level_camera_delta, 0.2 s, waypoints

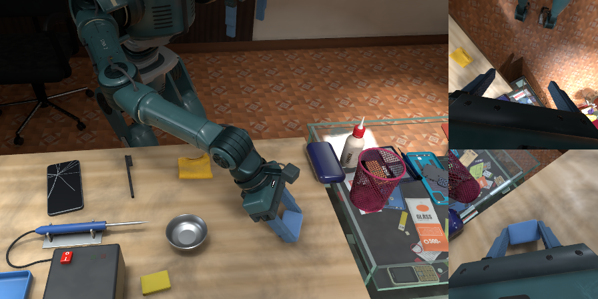R 149 625 463, 60 78 -20, -31 0 -95, 59. L 63 408 893, 0 100 0, 62 0 79, 110. Camera 1597, 2 68 73, 100 -2 0

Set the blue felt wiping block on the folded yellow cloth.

R480474506500500500491 L500500500
